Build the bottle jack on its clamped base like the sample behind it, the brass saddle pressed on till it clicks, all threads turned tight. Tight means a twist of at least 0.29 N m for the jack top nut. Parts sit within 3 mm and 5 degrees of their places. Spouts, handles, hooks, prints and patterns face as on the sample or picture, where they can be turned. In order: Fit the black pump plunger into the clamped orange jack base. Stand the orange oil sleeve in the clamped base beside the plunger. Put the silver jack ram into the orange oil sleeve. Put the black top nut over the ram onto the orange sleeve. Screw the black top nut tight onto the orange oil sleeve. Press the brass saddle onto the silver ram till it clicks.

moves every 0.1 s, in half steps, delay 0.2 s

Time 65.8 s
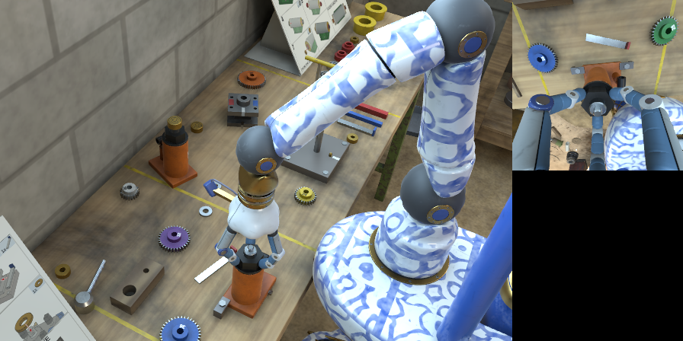C543 R512707413500600501590499544043t500471645i525514645m474515646e576597426

R500500500500494500500
R500500500500464500500m499501500
R501500502500430500500
R501498502500408500500
R500498500499396498500
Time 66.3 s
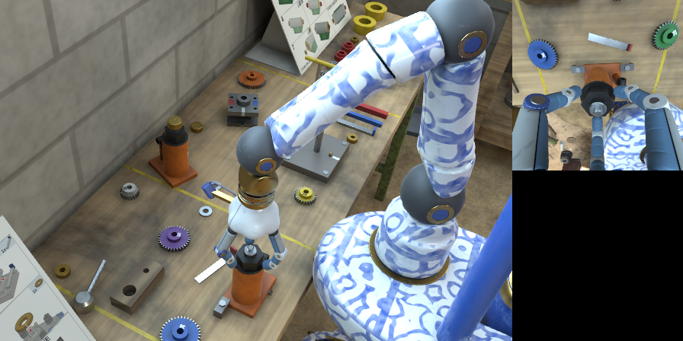C543 R512708413500600501579499561056t500465646i531518646m469518646e576597426

R500500500501392497500
R500500500500392500500
R500500500500390500500
R500500500499390498500
R500500500499392498500
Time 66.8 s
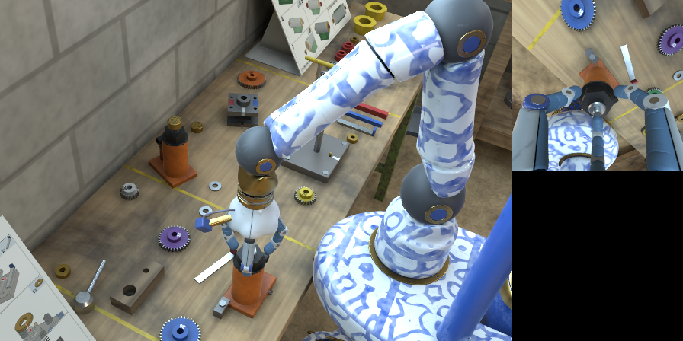C543 R512707413500600502492498600056t500465646i531518646m469518646e576597427

R500498500499392498500
R500498500500390500500
R500500500500390500500
R500500500499392498500
R500500500499392498500
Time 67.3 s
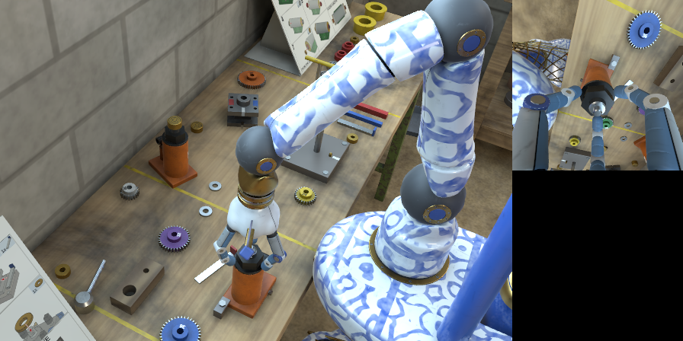C543 R512707413500600502410499543056t500465646i531518646m469518646e576597427

R500500500500390500500
R500498500500390500500
R500498500501392497500
R500500500501392497500
R500500500500390500500
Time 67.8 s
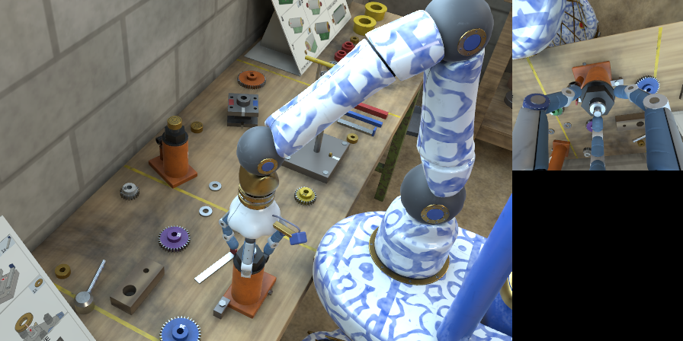C543 R512707413500600502423502436056t500465646i531518646m469518646e576597428

R501500502500392500500
R500500500499392498500
R500500500499390498500
R500498500500390500500
R500498500500394500500
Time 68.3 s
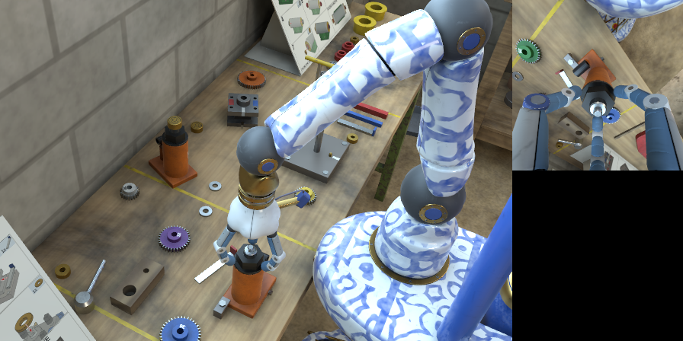C543 R512708413500600502506502400056t500465646i531518646m469518646e576597428

R500500500500402500500
R500500500499416498500t500502500i498499500m502499500
R500500500500446500500t500508500i493496500m507496500
R500500500500476500500t500511500i490494500m510494500
R501498502500492500500t500503499i496497499m504498499
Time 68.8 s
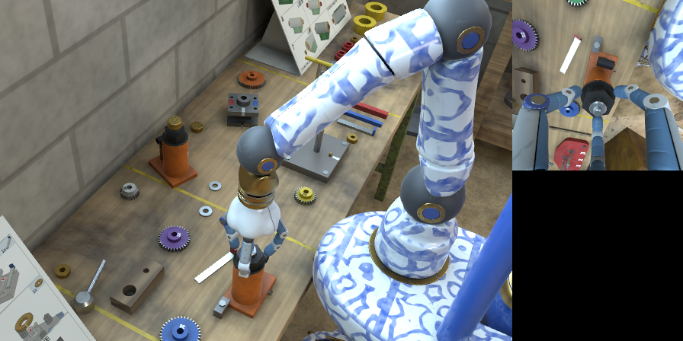C543 R512707413500600502582501442053t500466646i530517646m470518646e575597428

Rt500515494i480488491m520489491
R500500500t500529484i465479475m535480476
Rt500537477i456475462m544475463
R500498500500504500500
R500498500500524500500
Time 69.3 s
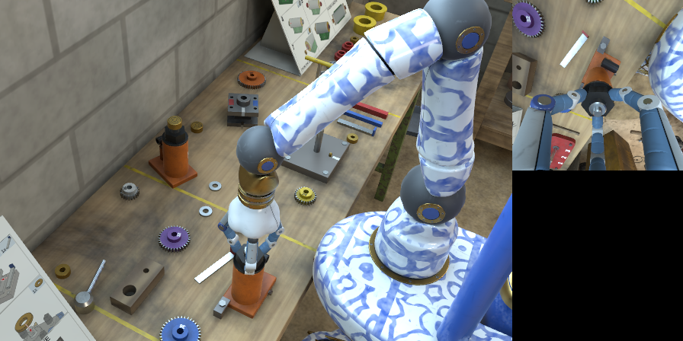C543 R512708413500600502585501448036t500475645i523513645m477513645e576597429

R500498500500548500500
R500498500500574500500
R500498500501596502500
R500498500501604502500
R500498500500606500500
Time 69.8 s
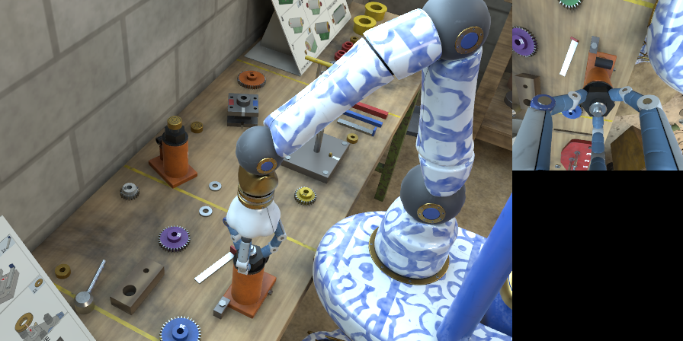C543 R512708413500600502555501416036t500475644i523513645m477514645e576597428

R500498500500606500500
R499498498501606502500
R499498498501606502500
R500498500501608502500m541474464
R500498500500606500500
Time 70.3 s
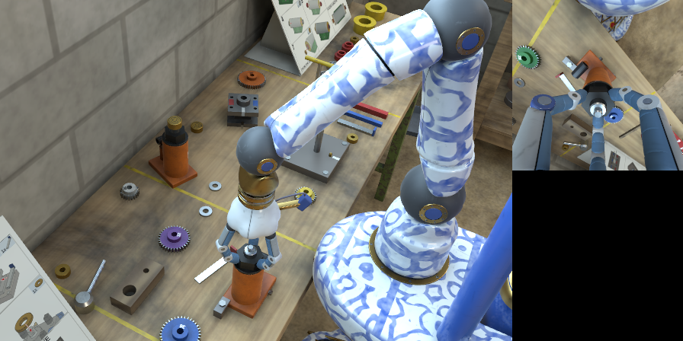C543 R512708413500600502458502409036t500475645i523513645m478514645e576597428

R498498501500606500500
R498498501501608502500
R498498501501606502500
R498498501501606502500
R498498501501606502500
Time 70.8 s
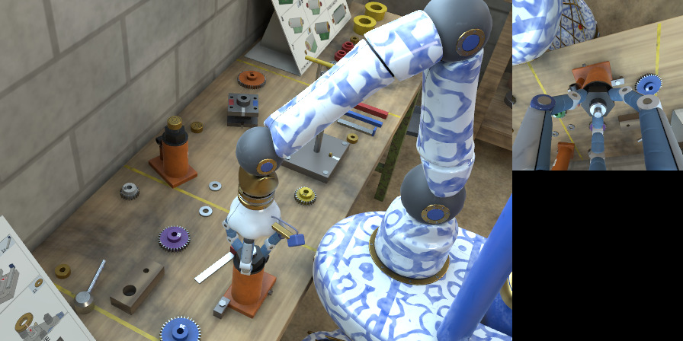C543 R512708413500600502401501488036t500475645i523513645m477513645e576597427

R498498501501606502500
R498498501500608500500
R499498503500606500500
R499498503501606502500
R499498503503608501500
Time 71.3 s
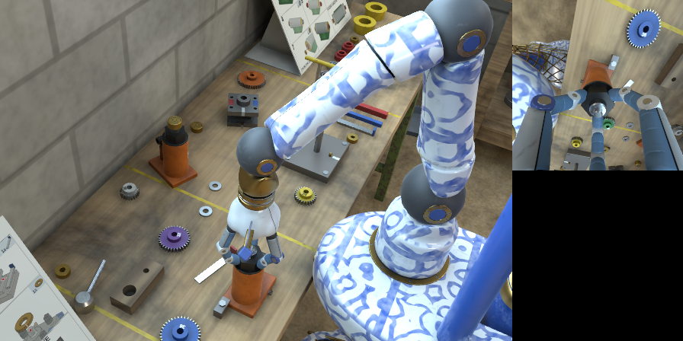C543 R512708413501600501437499578036t500475645i523513645m477513645e575597427

R499498503500608500500
R499498503500606500500
R501498502501606502500
R501498502503606501500
R501498502500602500500t500528486i465481476m535479476
